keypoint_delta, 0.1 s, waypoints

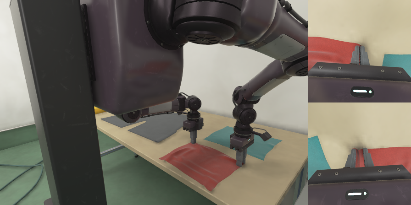R 337 442 680, 0 100 0, -77 0 -64, 19. L 184 442 894, 0 100 0, 77 0 64, 2. Base. Camera 455, -1 24 97, 100 5 0

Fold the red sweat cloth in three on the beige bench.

R502503501495500497502500503 L499504500504500502497500497 B500500500
